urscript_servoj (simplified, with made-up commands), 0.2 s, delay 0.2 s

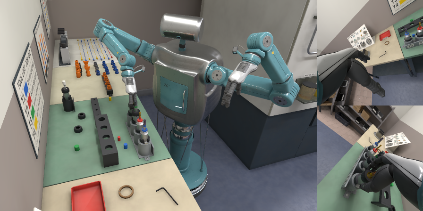R joints 139 38 -120 132 80 -39 50, 414 -62 985, 0 -1 -100, 64 77 -1, 47, tips 15 16 125, 24 78 126, 6 78 126. L joints 35 90 35 120 102 -109 32, 339 411 1181, 0 0 -100, -100 0 0, 96, tips 15 12 123, 21 -106 124, 4 -106 125. Torso joints 235. Base. Camera 1115 686 1604, -66 -54 -52, -65 76 4
right: servoj([2.4244, 0.6587, -2.1000, 2.2978, 1.4007, -0.6875, 0.8690])
right: rq_move(131)
right: set_thumb([0.015, 0.016, 0.125])
right: set_index([0.024, 0.078, 0.126])
right: set_middle([0.006, 0.078, 0.126])
left: servoj([0.6147, 1.5719, 0.6058, 2.0984, 1.7727, -1.8991, 0.5615])
left: rq_move(0)
left: set_thumb([0.015, 0.012, 0.123])
left: set_index([0.021, -0.106, 0.124])
left: set_middle([0.004, -0.106, 0.125])
set_torso([0.235])
set_base([0.000, 0.000, 0.0000])

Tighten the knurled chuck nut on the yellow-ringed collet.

right: servoj([2.0949, 0.7465, -1.7982, 2.0754, 1.9368, -0.8260, -0.2486])
left: servoj([0.6144, 1.5682, 0.6048, 2.0997, 1.7693, -1.9007, 0.5607])
set_torso([0.236])
